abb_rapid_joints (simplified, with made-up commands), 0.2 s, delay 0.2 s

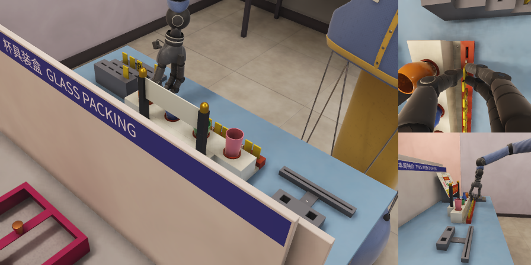R joints 104 57 -122 116 -61 -10 -46, 706 -363 74, 20 4 -98, -96 -19 -20, 2, tips 0 -14 177, 15 11 178, -15 11 178. Torso joints 694. Base. Camera 1329 681 942, -45 -61 -65, -83 56 6
MoveAbsJ [104.4,57.5,-121.6,115.7,-60.9,-9.5,-46.2], v10, fine, tool0;
g_MoveTo 1.9;
Set_thumb [0.0,-13.5,177.2];
Set_index [15.2,10.6,177.8];
Set_middle [-15.2,11.3,178.2];
Set_torso [694.0];
Set_base [0.0,0.0,0.0];

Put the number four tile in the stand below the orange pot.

MoveAbsJ [106.6,57.9,-121.7,116.6,-62.7,-8.4,-40.5], v80, fine, tool0;
g_MoveTo 12.0;
Set_thumb [0.0,-18.3,177.1];
Set_index [15.2,16.3,177.8];
Set_middle [-15.2,15.9,178.1];
Set_torso [693.0];
